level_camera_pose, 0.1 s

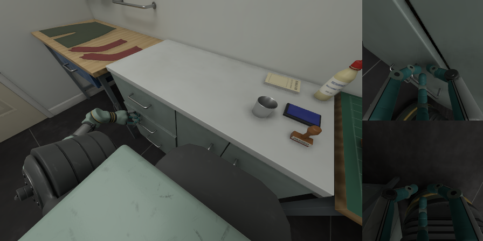R 408 783 -221, 0 100 0, -90 0 -43, 24, tips 0 -20 147, 18 10 146, -17 10 147. L -301 635 524, 57 64 51, 47 -77 44, 11, tips 0 17 149, 10 -6 147, -10 -6 147. Base. Head 34 52. Camera 763, 0 79 62, 100 0 0
R602696195500600500410500457024t500500500i500500500m500500500 L425659381557564551547423544011t500500500i500500500m500500500 B500500500 E500500

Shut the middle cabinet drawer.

Ri501501500 L426659383557564551547423544013t500501500
